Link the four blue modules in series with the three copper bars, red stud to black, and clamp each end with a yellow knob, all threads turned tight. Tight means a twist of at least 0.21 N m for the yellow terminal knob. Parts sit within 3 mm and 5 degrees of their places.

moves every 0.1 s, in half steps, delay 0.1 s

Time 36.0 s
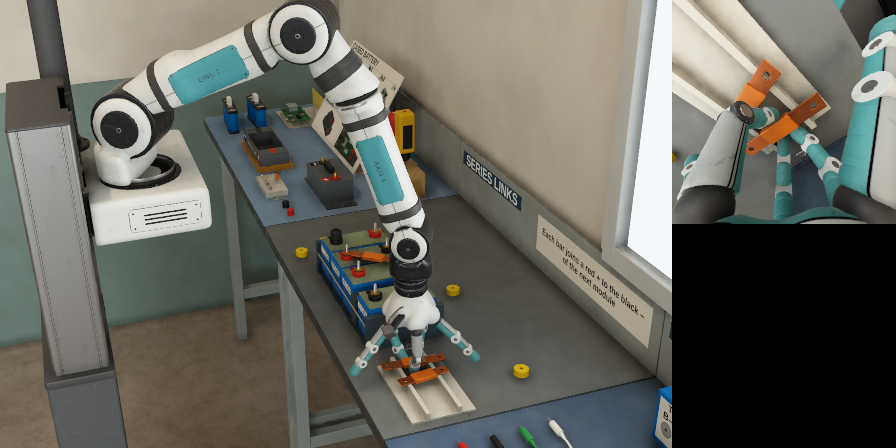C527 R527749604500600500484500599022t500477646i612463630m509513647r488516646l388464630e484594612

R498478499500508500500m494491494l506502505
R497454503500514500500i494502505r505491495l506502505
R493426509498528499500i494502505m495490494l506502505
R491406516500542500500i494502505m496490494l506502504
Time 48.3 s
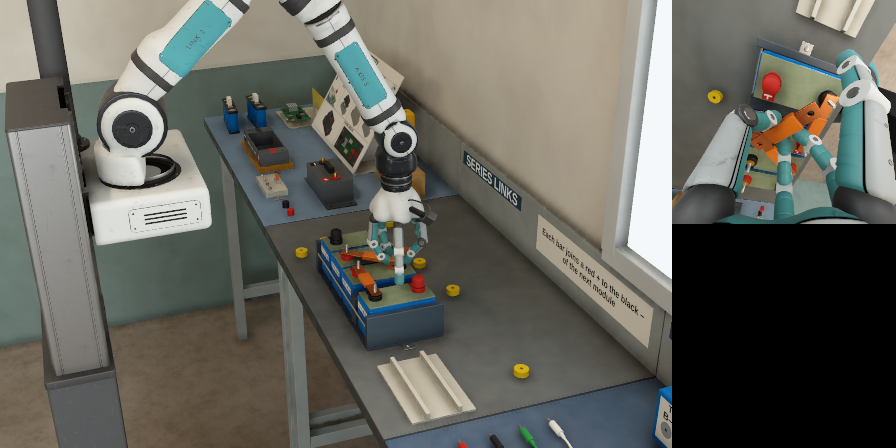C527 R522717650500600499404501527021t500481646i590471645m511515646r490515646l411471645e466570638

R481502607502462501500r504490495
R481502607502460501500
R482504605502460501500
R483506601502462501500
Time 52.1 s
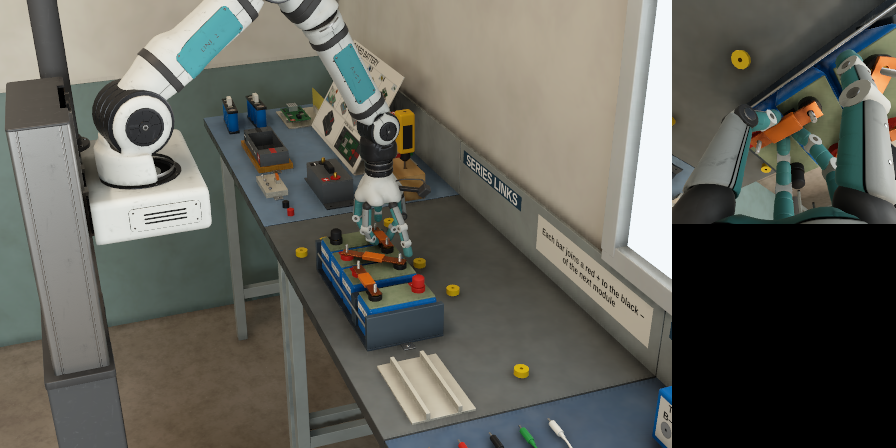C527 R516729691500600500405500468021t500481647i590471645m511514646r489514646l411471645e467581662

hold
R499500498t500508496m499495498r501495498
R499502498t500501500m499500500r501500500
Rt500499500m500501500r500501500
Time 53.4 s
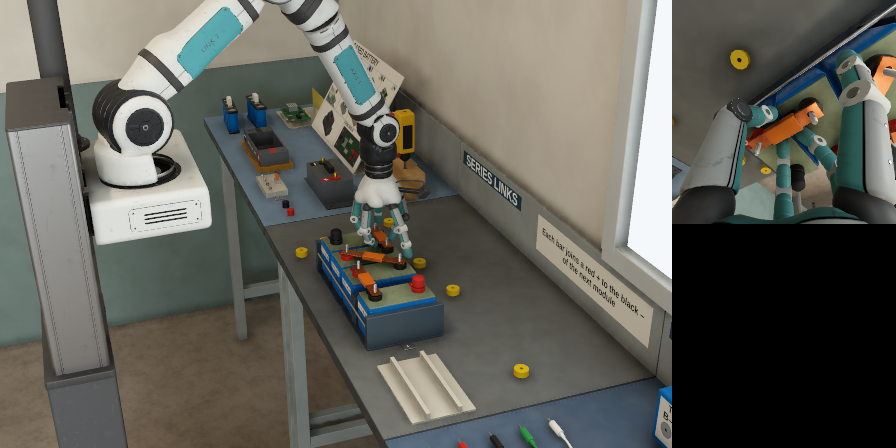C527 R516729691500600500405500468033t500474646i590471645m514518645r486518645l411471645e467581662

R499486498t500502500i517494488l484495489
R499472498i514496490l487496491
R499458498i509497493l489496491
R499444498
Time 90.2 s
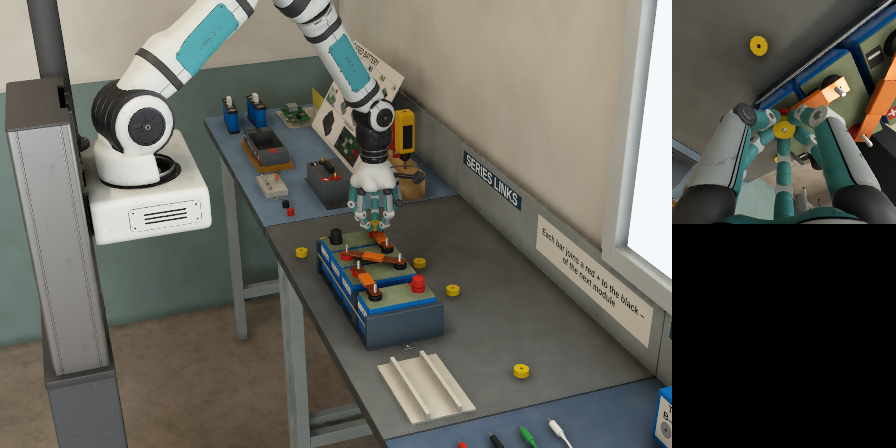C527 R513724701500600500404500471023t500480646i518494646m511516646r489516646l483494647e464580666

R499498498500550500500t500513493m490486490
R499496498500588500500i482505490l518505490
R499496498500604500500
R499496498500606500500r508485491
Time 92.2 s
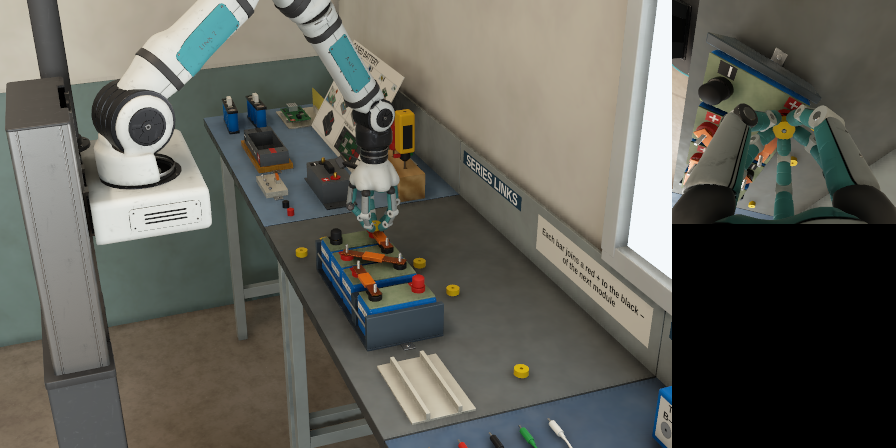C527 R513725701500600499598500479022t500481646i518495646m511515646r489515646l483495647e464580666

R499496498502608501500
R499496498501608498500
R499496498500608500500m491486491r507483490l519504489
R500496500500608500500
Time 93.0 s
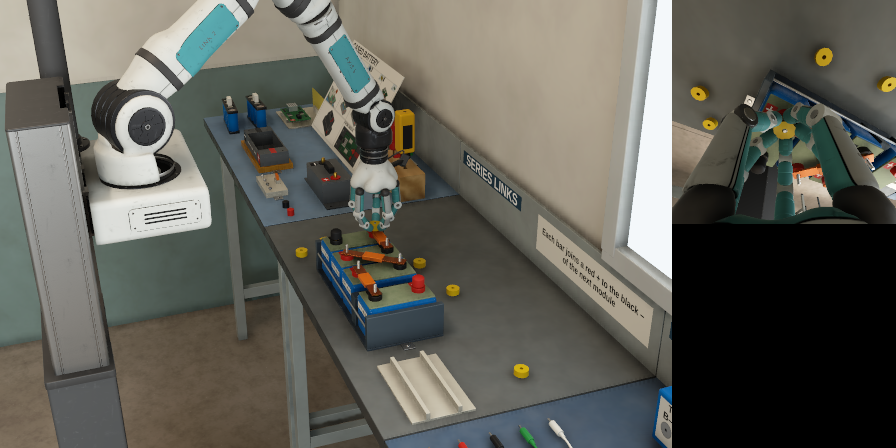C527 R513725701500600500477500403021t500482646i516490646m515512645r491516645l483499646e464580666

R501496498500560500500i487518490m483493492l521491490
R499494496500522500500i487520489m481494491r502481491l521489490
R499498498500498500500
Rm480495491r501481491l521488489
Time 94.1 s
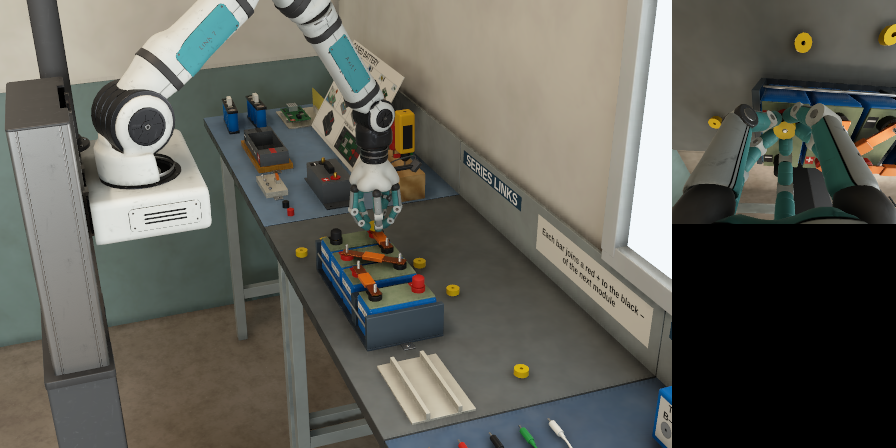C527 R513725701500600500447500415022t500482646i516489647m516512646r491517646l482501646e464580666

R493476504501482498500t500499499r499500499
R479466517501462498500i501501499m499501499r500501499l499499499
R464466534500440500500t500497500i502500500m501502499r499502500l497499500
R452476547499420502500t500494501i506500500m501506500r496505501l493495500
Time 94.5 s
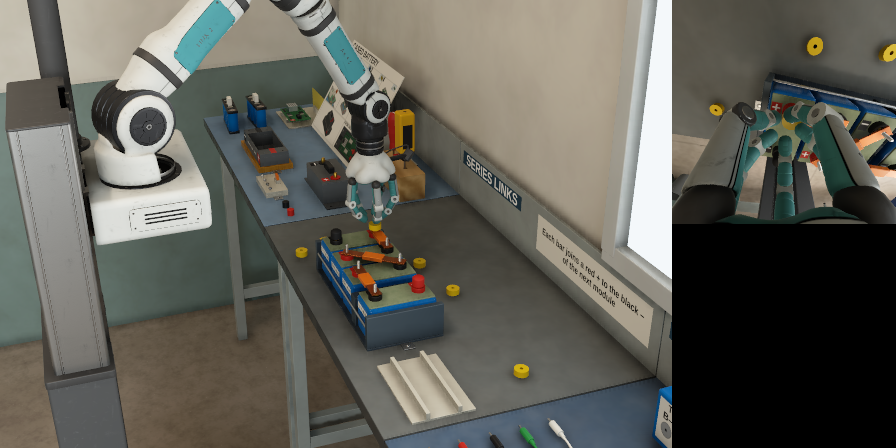C527 R510720704501600500466500406024t500480645i518489646m516513646r490517645l481499646e461577666

R446486554499406502500t500494501i506501501m500507501r495504501l494494501
R445492556500398500500i505502500
R443496555502396501500i503502500l498497500
R443508555502396501500t500499500m499502500l499498500
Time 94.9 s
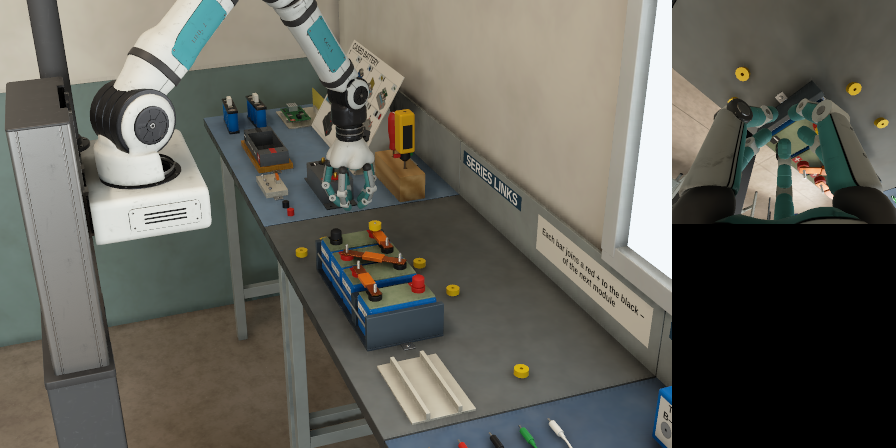C527 R499717716500600500535499407035t500474646i524490647m516520646r485521646l475494646e454574671

R446520554500396500500i501501500
R452536547500396500500
R460550539501396502500
R470562527501398502500
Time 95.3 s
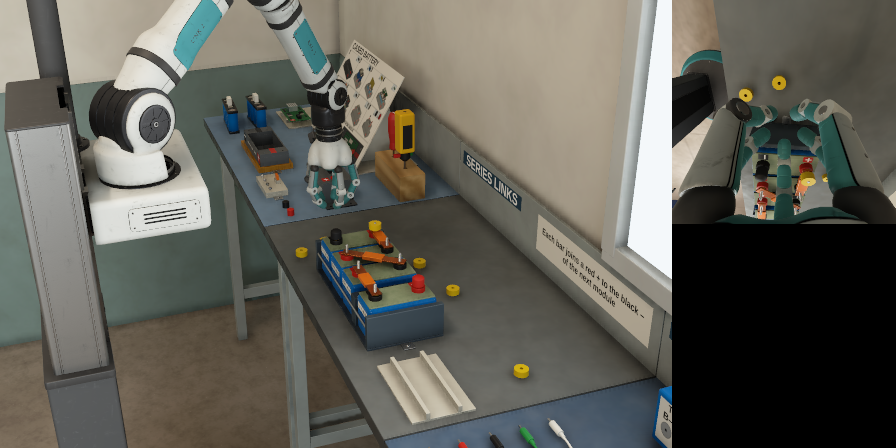C527 R488723727500600500591499458036t500474646i525492646m515521646r485521646l475492646e450578679

R481568518502398501500
R487560509502396501500
R493546504500398500500
R496530499501410498500
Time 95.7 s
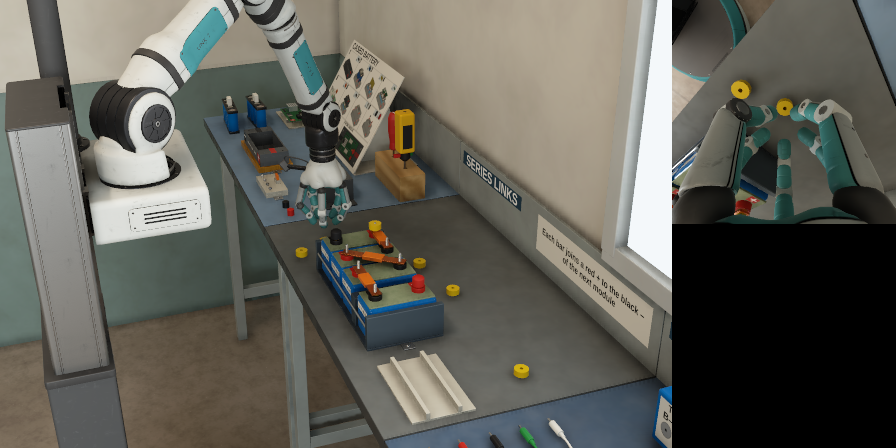C527 R485737731499600500594501533036t500474646i525492646m515521646r485521646l475492646e452587686

R499518498502426499500
R499510498502448501500
R501506498500468500500
R499502498500484500500
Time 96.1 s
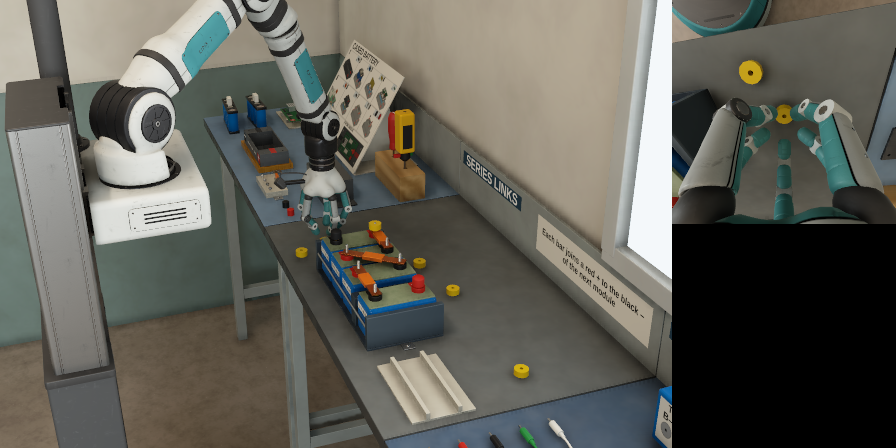C527 R484741731500600500568500573036t500474646i525492646m515521646r485521646l475492646e453591688

hold
hold
hold
R501512498
R500528500
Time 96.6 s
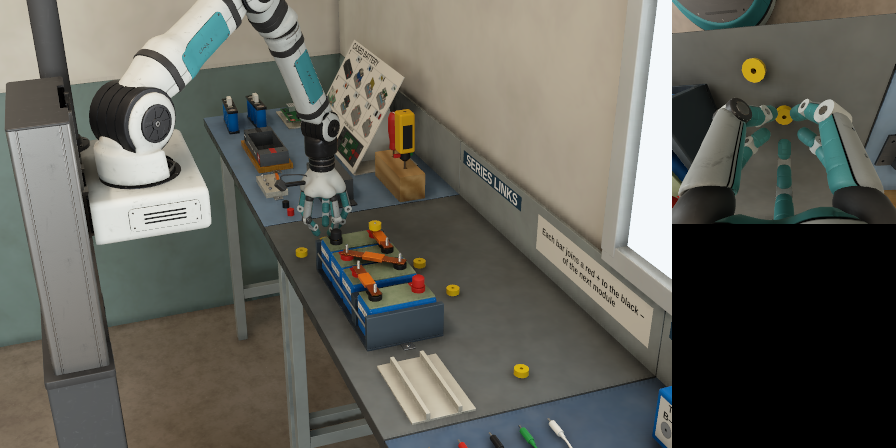C527 R484742731500600500564500576036t500474646i525492646m515521646r485521646l475492646e453591689

R499536498
R499532498t500501500i499501500r500499500l501500500
R499522498t500504500i496502500m498497500r502496500l504501500
R499510498
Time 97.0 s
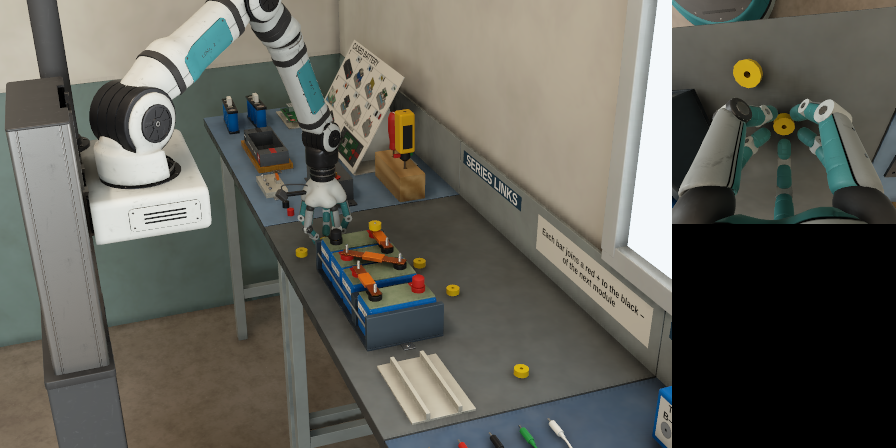C527 R484749732500600500565500576036t500474646i525492646m515521646r485521646l475492646e454597691

R499504498t500504500i496501500r503496500l504501500
Rt500504500i495501500m497497500r503496500l504501500
Rt500504500i495501500m497497500r503496500l504501500
Rt500504500m498497500r503496500l504501500
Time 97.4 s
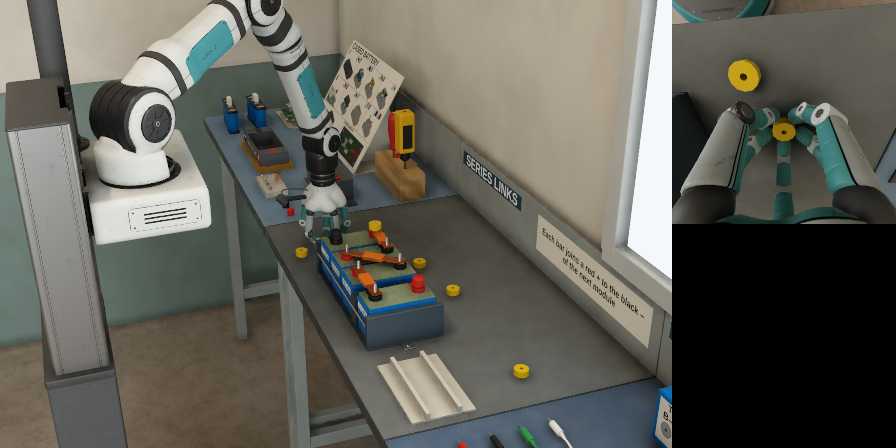C527 R484751732500600500565500576027t500479646i520493647m513518646r487517647l479493646e455599691

Rt500499500i500500499m498496500r500500499l505501500
Rt500502499i497501498m499499499r502498498l501500499
R499496498t500507497i491503495m495493496r506492495l507502496
R499478498500490500500t500512494i484505492m491489492r510486492l513505492
R499454496500478500500t500514493i481506490m489485490r512484490l517506490
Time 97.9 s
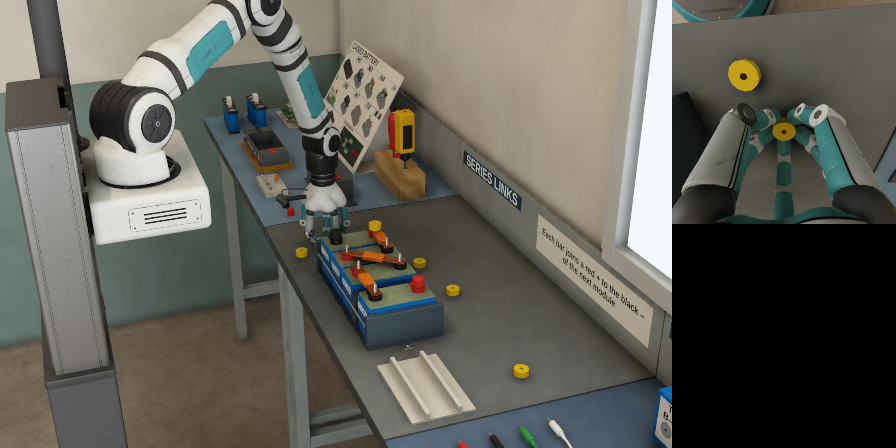C527 R484750732500600500565500576024t500480647i518494646m512516646r488516646l482494646e455598691

R501424490500460500500m490486490
R503402480500442500500i483506490
R508394465500424500500m491486491
R510402449500412500500
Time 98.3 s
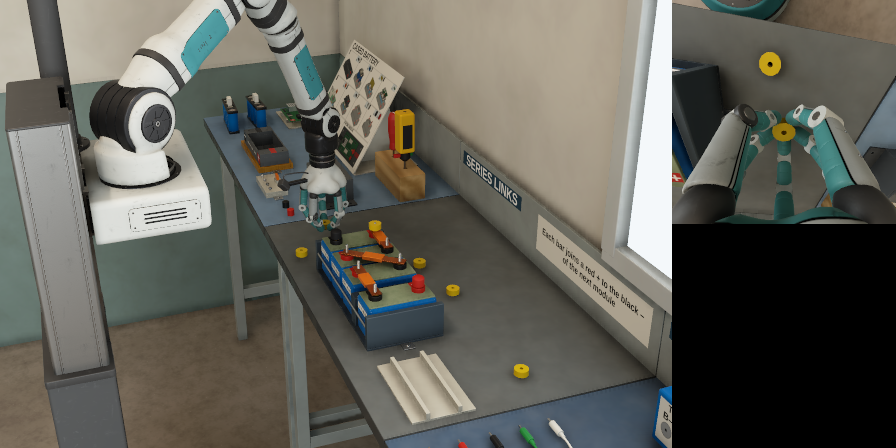C527 R485736730500600500540500592022t500481646i517494646m510516646r489516646l482494646e452587686

R514420433500408500500
R518438420498410499500
R520458412498412499500r510484490
R521476408498414499500
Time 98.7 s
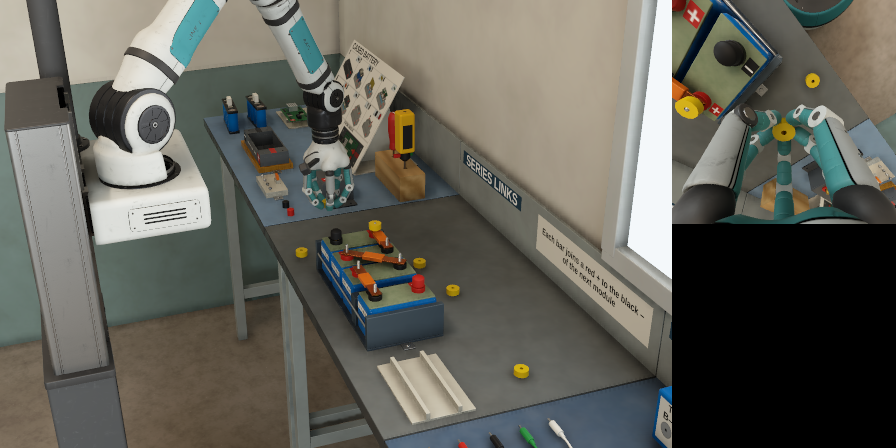C527 R488718716500600500476500597022t500481646i517494646m510516646r489516646l483494646e449572673

R522490406498416501500
R522496406499416502500
R522500406500418500500
R521504408501418498500
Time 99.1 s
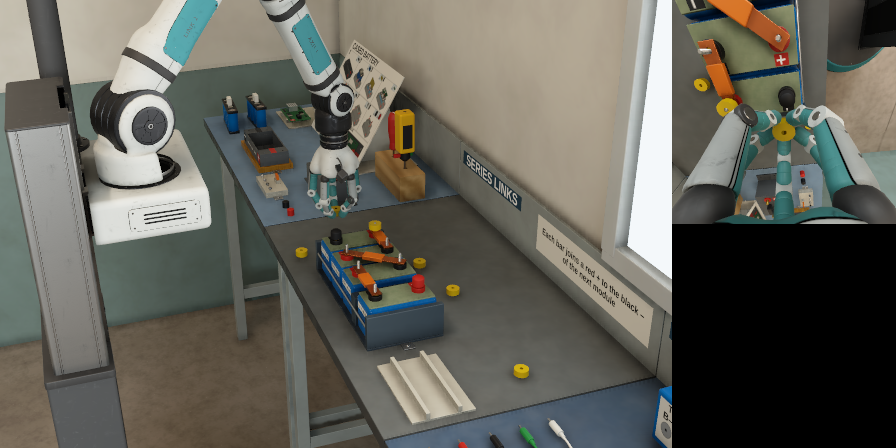C527 R493715697499600500423500564022t500481646i517494646m510516646r489515646l483494646e451567662

R520506412498416499500
R515508430498422499500
R509512451500432500500
R504512472500450500500
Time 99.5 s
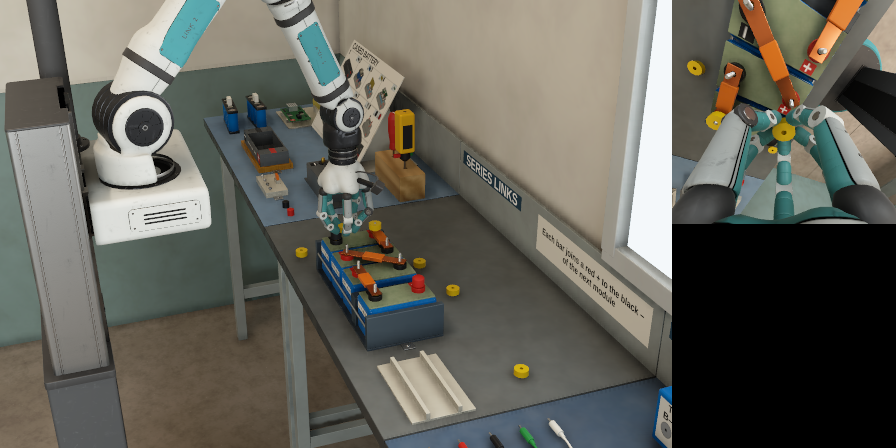C527 R497717679500600500400500510022t500481646i517494646m510516646r489515646l483494646e454565654

R502508486498468499500t500513493m492485491
R500504494499484498500
R499500498501494498500
hold
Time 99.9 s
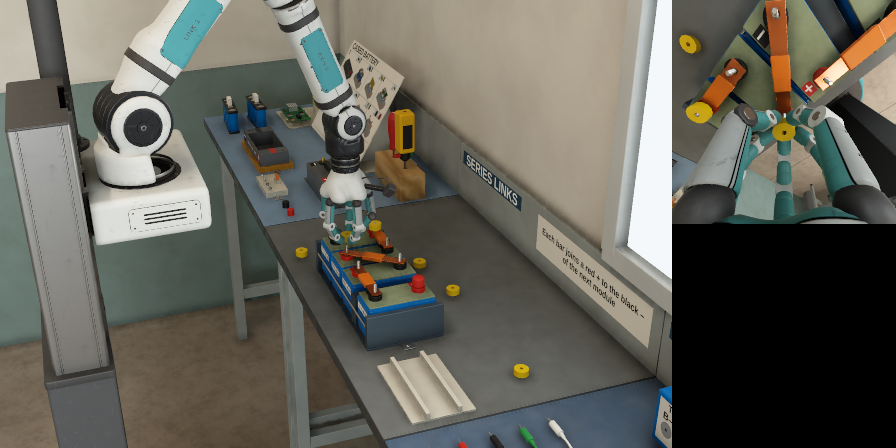C527 R498719675500600499401500483022t500481646i517494646m511515646r489515646l483494646e456566653

hold
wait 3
R499500498
R499504498
R499508498501500502500r509483490
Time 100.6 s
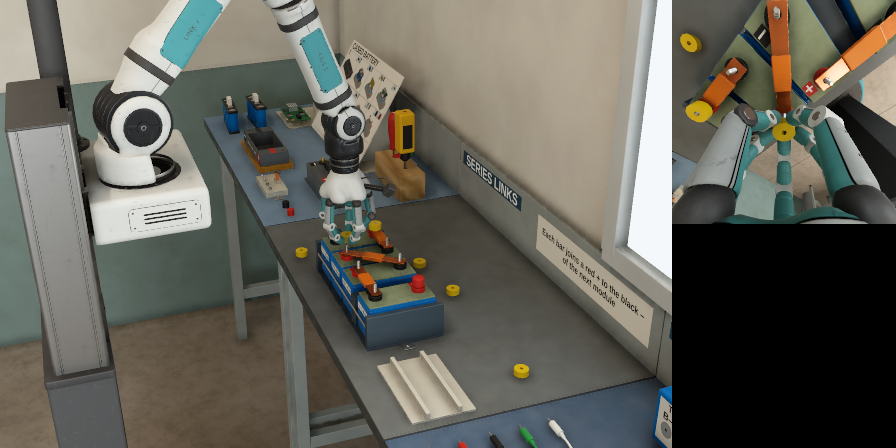C527 R498719675500600500402500482022t500481646i517494646m511515646r489515646l483494646e456566653

R499510498
R499508496500500500500
R499508498
R497508497
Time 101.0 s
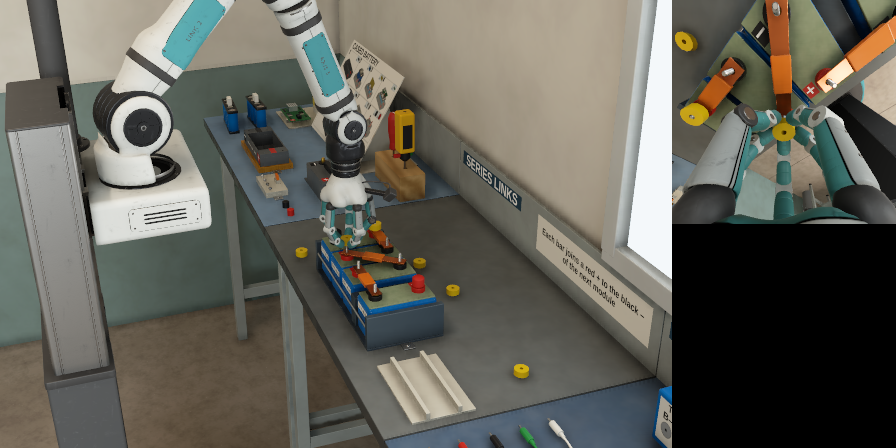C527 R498721675499600500402499482022t500481646i517494646m511515646r489515646l483494646e458568654

R499512498
R499510498
R499508498
R499506498
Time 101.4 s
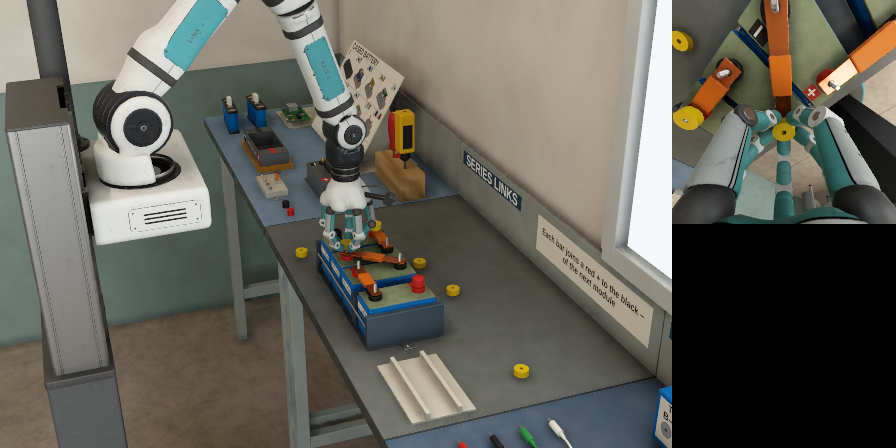C527 R498724675500600500402499482022t500481646i517494646m511515646r489515646l483494646e459569655

hold
hold
R499500498500544500500
R499500498500588500500
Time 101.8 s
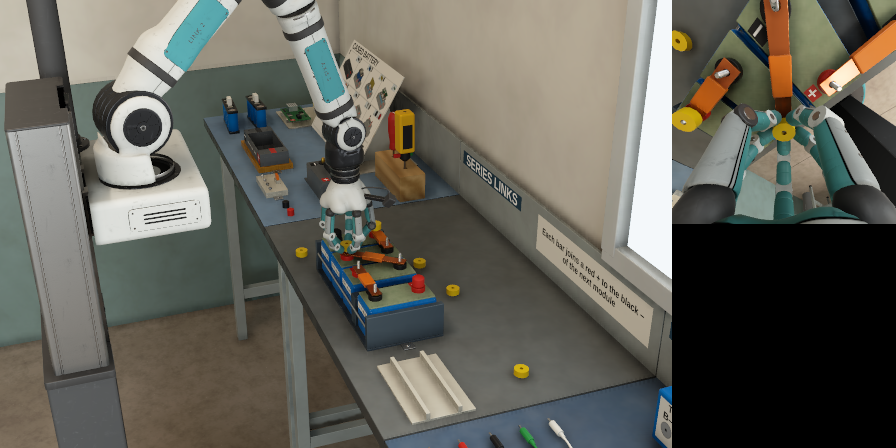C527 R498725675500600500402500482022t500481646i517494646m511515646r489515646l483494646e460570655

R499500498500606500500
R499500498500608500500
R499500498500610500500
R499500498500610500500
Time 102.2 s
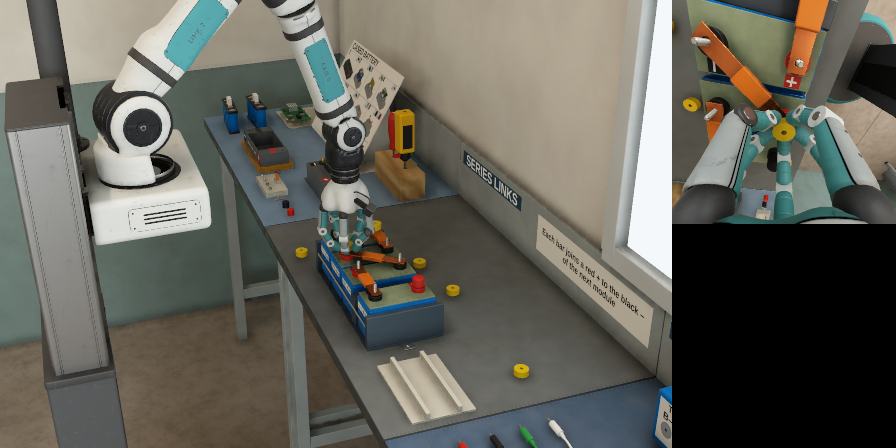C527 R498725675500600500414500550022t500481646i517494646m511515646r489515646l483494646e460570655

R501500498500608500500
R501500498500608500500
R499500498500608500500
R499500498500608500500
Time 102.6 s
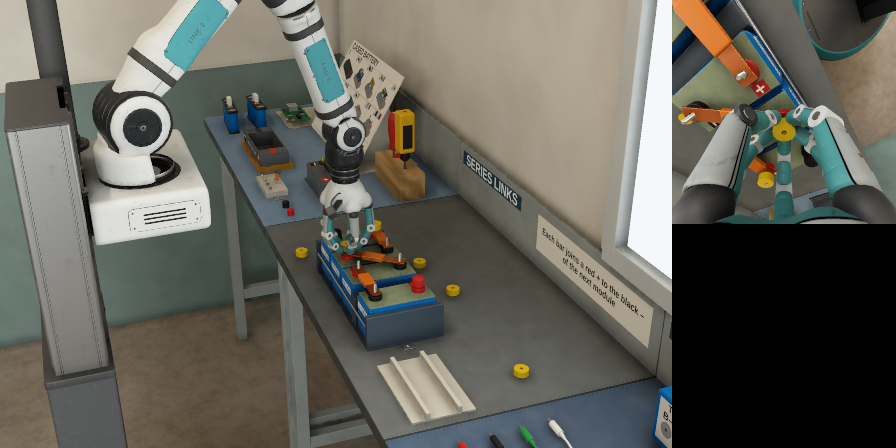C527 R498725675500600500476500597022t500481646i517494646m511515646r489515646l483494646e460570655

R501500498500608500500i484506491m492485491l516506490
R501500498500608500500
R499500498500608500500
R499500498500610500500
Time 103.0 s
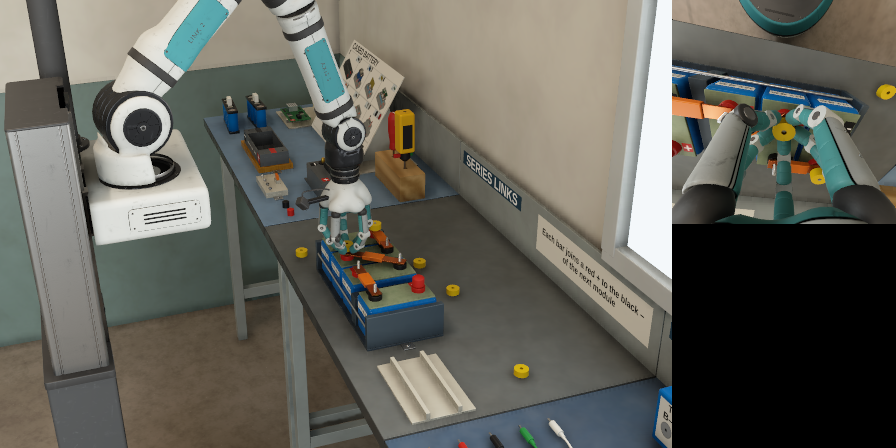C527 R498725675500600500552500585021t500481646i517494646m511515646r489515646l483494646e460570655

R499500496500610500500
R499500496500608500500
R499500498500608500500
R499500498500608500500
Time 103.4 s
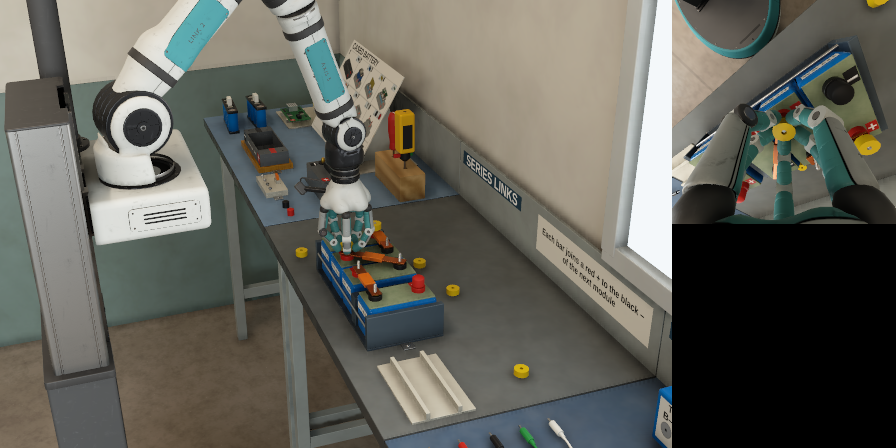C527 R498725675500600500598500522021t500481646i517494646m511515646r489515646l483495646e460570655

R501500498500608500500
R501500498500608500500
R499500498501608498500
R499500498501608498500
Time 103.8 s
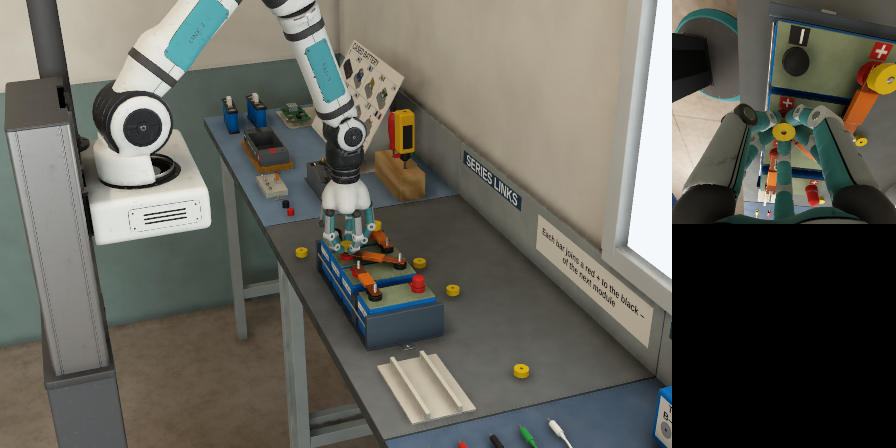C527 R498725675499600500584500446021t500481646i517494646m511515646r489515646l483495646e460570655

R499500496500608500500
R501500496500610500500
R499498498500610500500i484508491m491487492r508483490l516505491
R499498498500608500500
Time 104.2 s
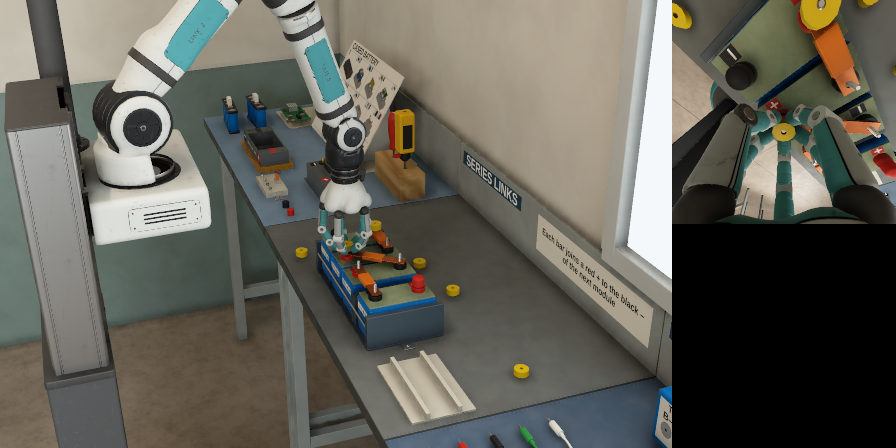C527 R498725675500600500520500402021t500481646i517493646m511515646r489515646l482495646e460570655

R499500498500606500500t500512493i486507492m492488492r508484491l515504492
R499500498500592500500t500506498i493503497m497494497r503493497l507502497
R499498498500570500500t500499500i500499500m501500500r501500500l500501500
R499500498500526500500i500499500r500501500l499500500
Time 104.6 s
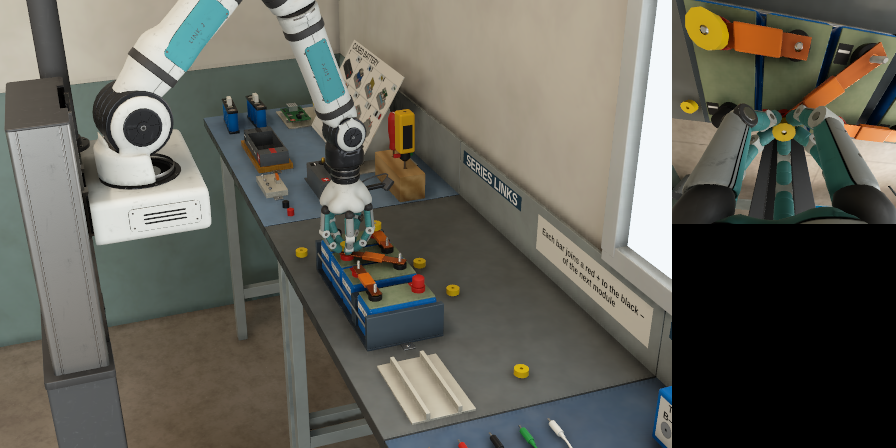C527 R498725675500600500447500415022t500481646i517494646m511516646r489515647l482494646e460570655

R499500498500478500500i501499500m501500500
R499500498500436500500t500499499m501500499r499500499l499500499
R499500498500408500500t500498499i502499499m502501499r499501499l498500499
R499498498500396500500t500496499i504499499m503503499r498503499l496499499
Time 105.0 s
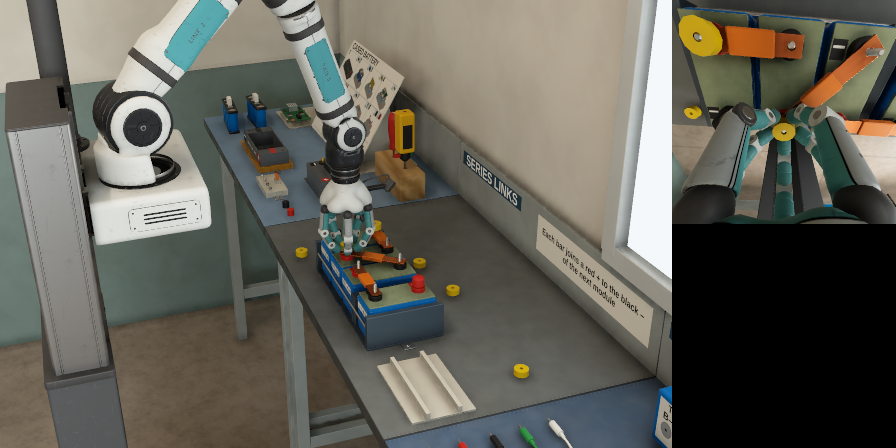C527 R498725675500600500454500411026t500479647i519493647m512517646r488517647l481494646e460570655

R499498498500394500500t500497500r498503500
R499498498502392501500i502499500m501501500
R499498498502392501500i502500501m500501501l499500501
R501498496500394500500
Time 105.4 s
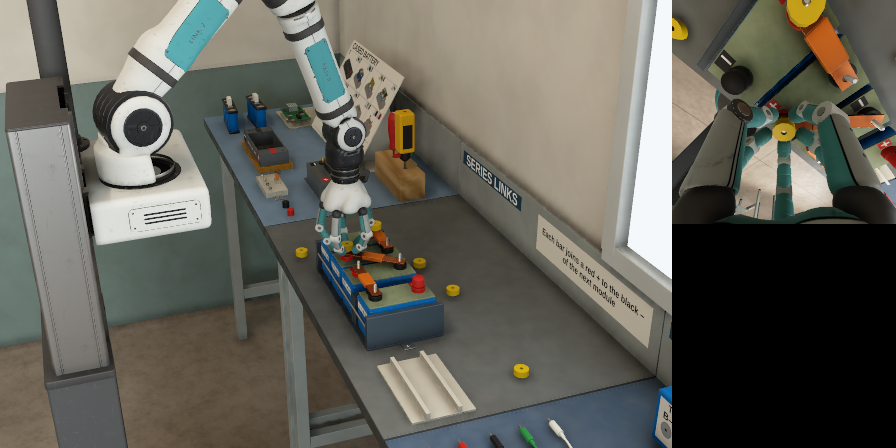C527 R498725676499600500531500405032t500476646i522492646m514519645r486519646l477493645e460570655

R499498496500394500500m500501501
R499498498502392501500
R499498498502392501500
R499498498500394500500l499499500
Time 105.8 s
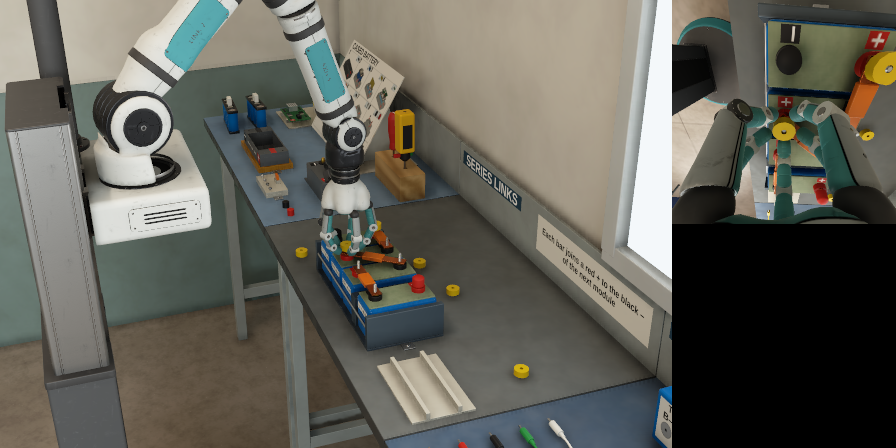C527 R498725675499600500590500455033t500475646i523492647m514520646r486520646l477493646e460570655

R499498498500394500500
R499498498502394501500
R499498498502392501500
R499498498500392500500
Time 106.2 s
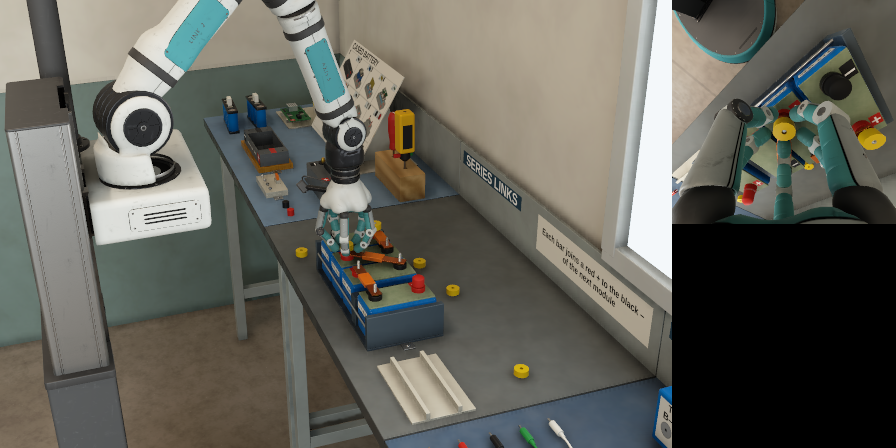C527 R498725675499600500595501532033t500475646i523492647m514520646r486520646l476492646e460570655

R499498498501394498500
R501498498500394500500
R499498498500392500500
R499498498500392500500
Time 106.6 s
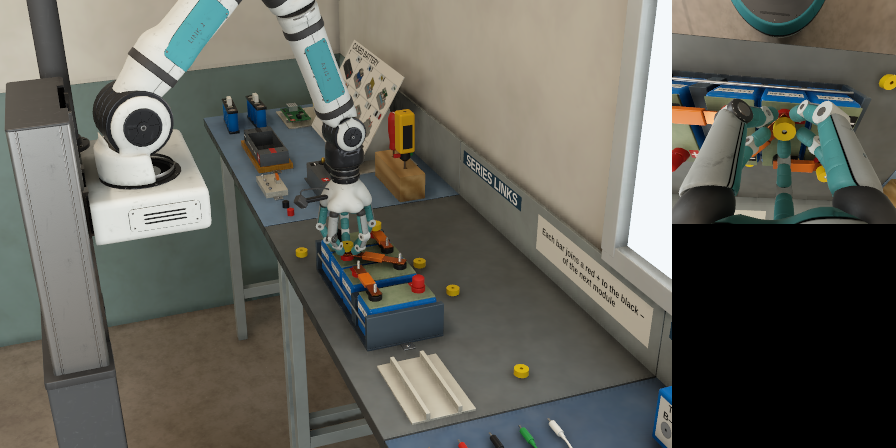C527 R498724675500600500543500590033t500475646i523492647m514520646r486520646l476492646e460570655

R499498498502394501500
R499498498502394501500
R499498498500394500500
R499498498501392498500
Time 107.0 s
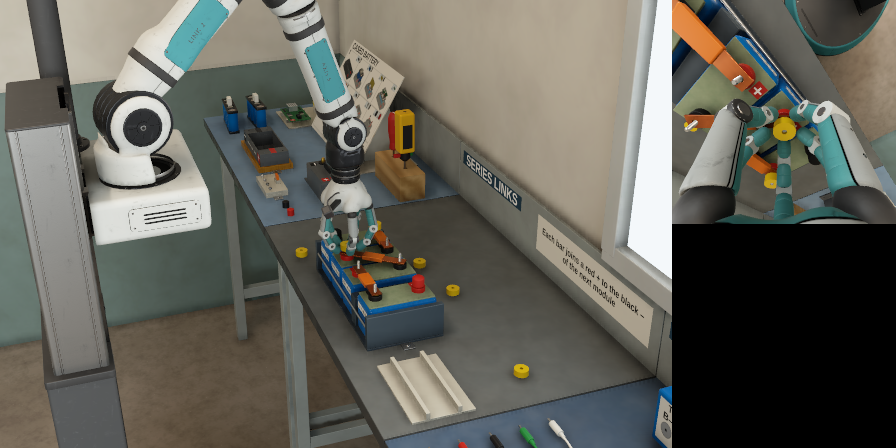C527 R498724675499600500466500594033t500475646i523492647m514520646r486520646l476492646e460570655

R499498498500392500500
R499498498500394500500
R499498498502394501500t500502500i496501499m498497500r502498500l503501500
R499498498502394501500t500504500i495502499m497496500r502496500l504502500
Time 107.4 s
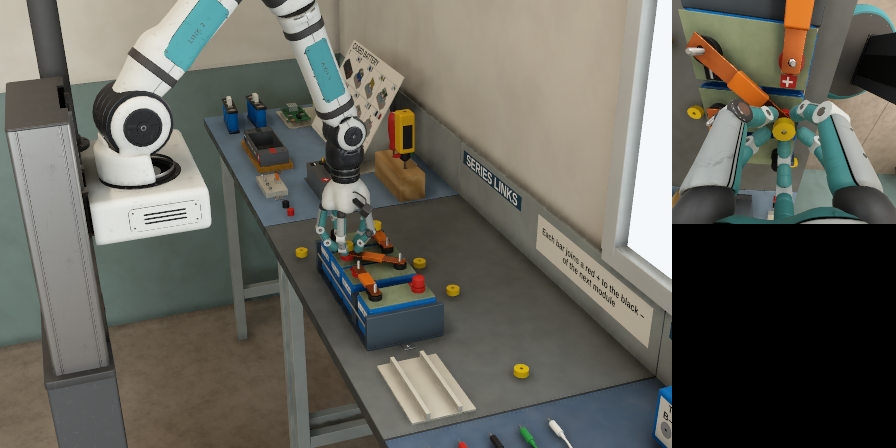C527 R498724675500600500409500541033t500475646i523492647m514520646r486520646l476492646e460570655

R499498498500412500500i495502500r503496500
R499498498501454498500t500504500i496501500m497496500r503496500l504502500
Rt500504500i496501500m497496500r500501500l504501500
Rt500502501i500500499m500499500r500501500l504501501
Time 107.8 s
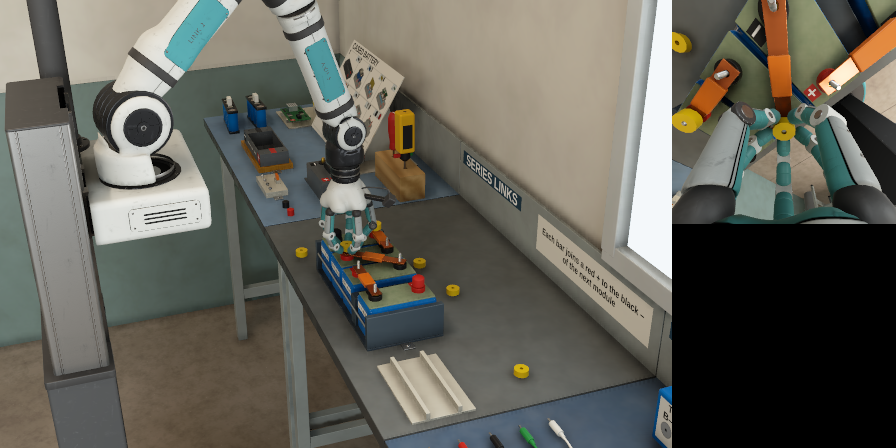C527 R498724675500600500402500483025t500479646i519494647m512517647r487517647l480494646e459569655

Rt500499500l502500500
R499500498500520500500t500504497i492502496m495493496r506492496l507502496
R499500498500562500500t500509495i485505493m491487492r510487492l513504492
R499500498500594500500
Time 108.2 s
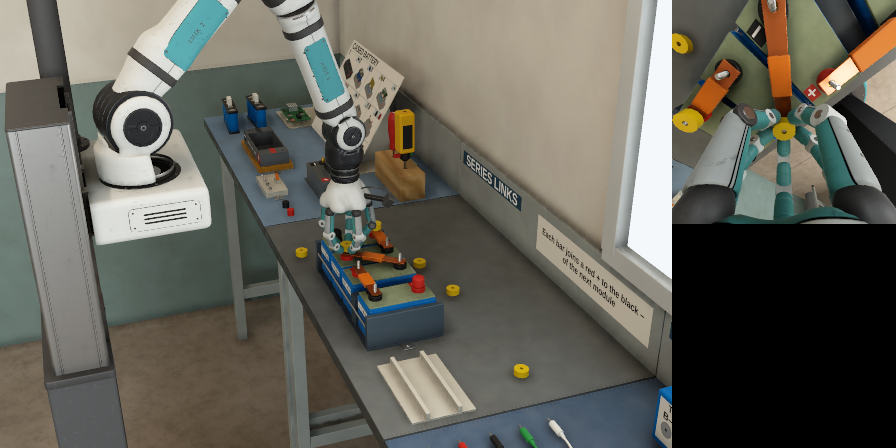C527 R498724675500600500401500488025t500480646i519494646m512516647r487517647l481495647e459569655

R501498498500604500500t500509496r509488493l513503493
R501498498500606500500t500510495i485507491m490487491r510486491l515503491
R499498498500608500500t500511494i483507489m488485489r511485490l517504490
R499498498500608500500
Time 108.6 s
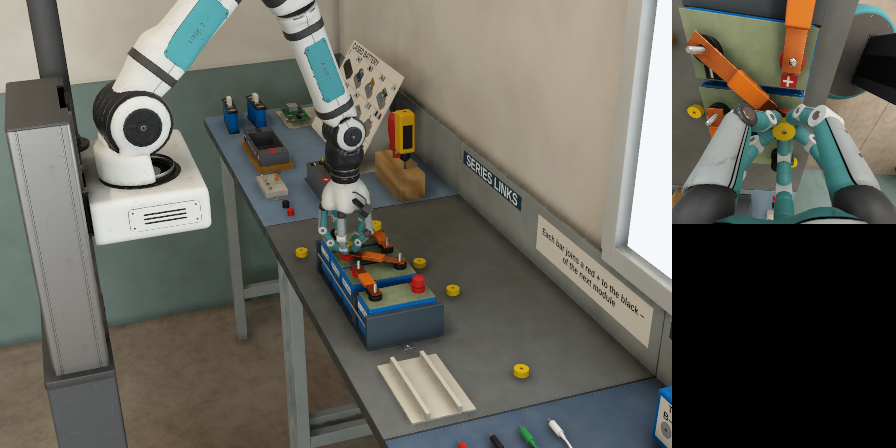C527 R498724675500600500418500557022t500481646i517493646m511515647r488516646l482495646e460570655

R501498498500608500500i483508490r511485490
R501498498500606500500l517503491
R501498498500606500500
R501498498500608500500
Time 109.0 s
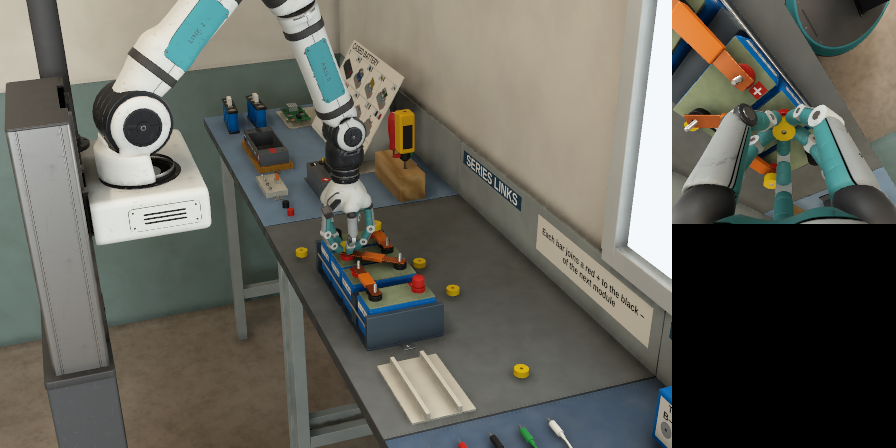C527 R498725675500600500484500599021t500482646i517493646m511515646r488515646l482495646e460570655

R501498498500608500500
R499498498500606500500
R499498496500606500500
R501498496500608500500
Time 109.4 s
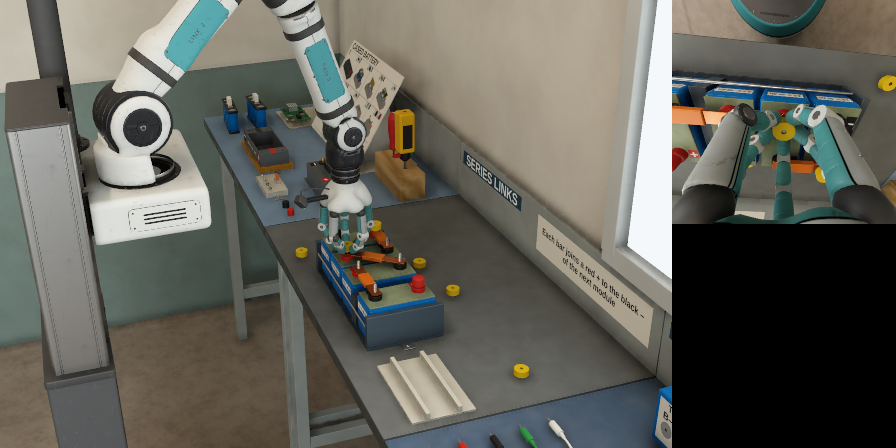C527 R498725676499600500559500581021t500482646i517493646m511515646r488515646l482495646e460570655

R501498498498608499500i482509489l517502491
R499498498498608499500
R499498498500606500500
R499496496501606498500
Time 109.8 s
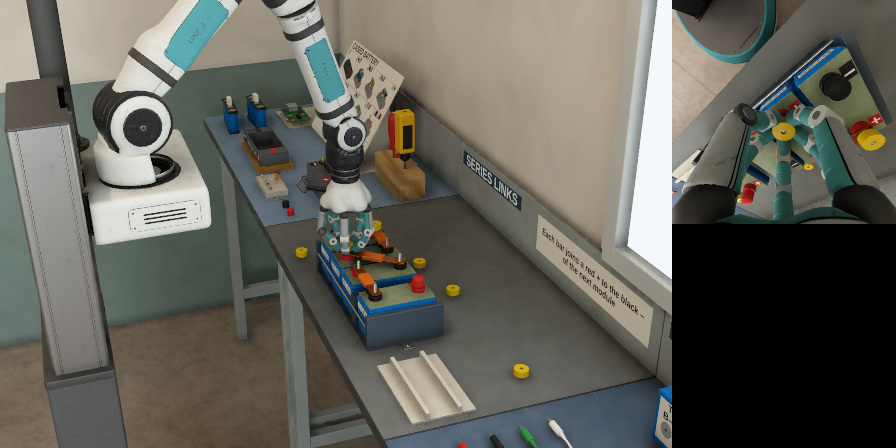C527 R498725676499600500599501514021t500481646i517494646m511514646r488515646l482494646e460570655

R499496496500608500500
R499498498500608500500
R499498498500606500500
R499496498500606500500
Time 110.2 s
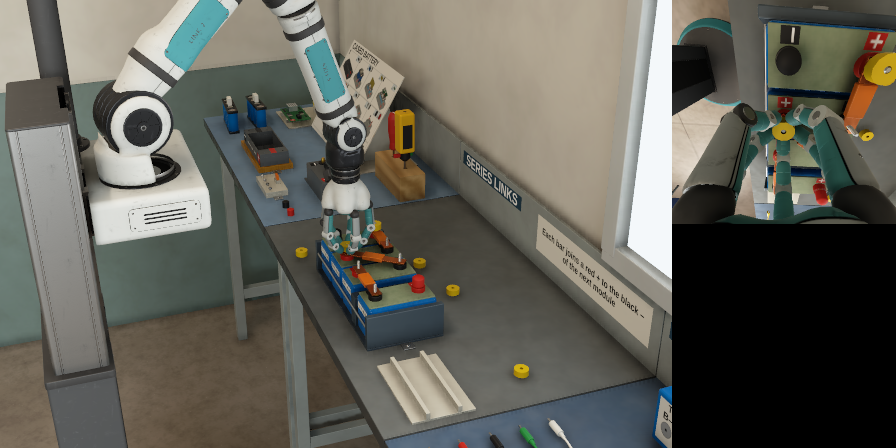C527 R498725676499600500579500439021t500481646i517494646m510514646r488515646l482494646e460570655

R499496498500608500500
R499496498500608500500
R499496498500606500500
R499496498498606499500
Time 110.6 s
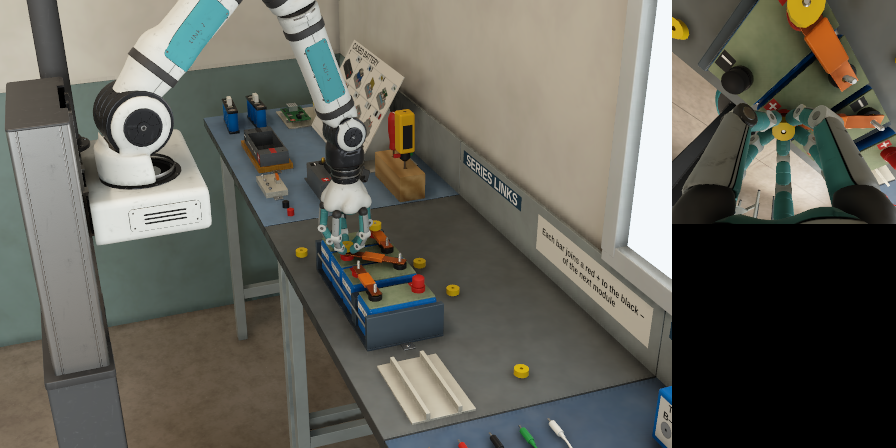C527 R498725675499600500511500401021t500481646i517494646m510515646r488515646l482494646e460570655

R499496498498602499500t500508496i487507492m492490493r509490493l512502493
R499496498500584500500t500502499i496502498m498497498r503497498l504501498
R499496498500556500500t500499500i501500500m500501500r500501500l499500500
R499498498500508500500
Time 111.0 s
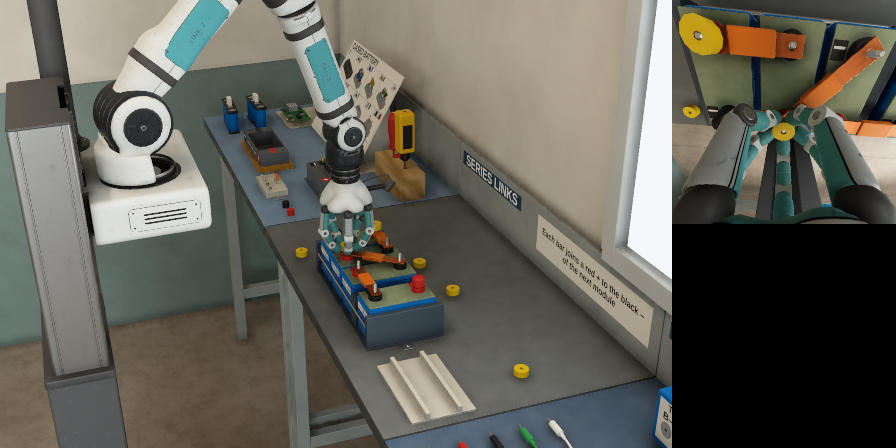C527 R498725675499600500443500418022t500481646i517494646m511515646r488515647l482494646e460570655

R499498498500460500500t500499500i501500500m500501500r499500500l500499500
R499498498500424500500r499500500l500499500
R499498498502402501500t500497499i503499499m502502499r498502499l497499499
R499498498502394501500t500497499m503502499r499503499l496499499
